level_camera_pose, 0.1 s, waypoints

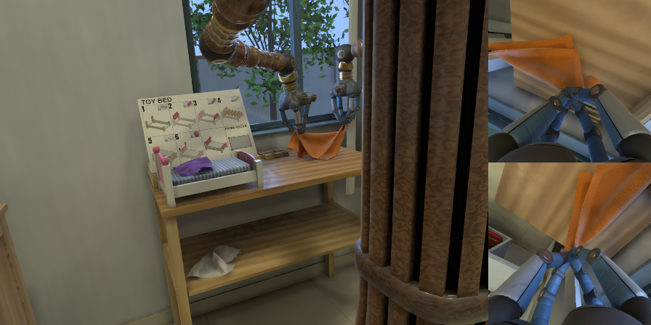R 433 241 1469, 0 100 0, -21 0 98, 0, tips 0 -5 176, 12 -1 180, 0 12 178, -12 1 178. L 220 252 1405, 20 96 18, -9 20 -98, 0, tips 0 12 178, 7 1 182, -3 -8 180, -16 -2 179. Base. Camera 1144, -2 26 97, 100 8 0
R608560617500600500479500598000t500500500i500500500m500500500r500500500 L555563601520596518491520402000t500500500i500500500m500500500r500500500 B500500500

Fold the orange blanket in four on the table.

R608555615500600500479500598000t500515490i469501478m500473481r526499482 L554557598519597517491519402000t500481488i463499475m503532477r530503480
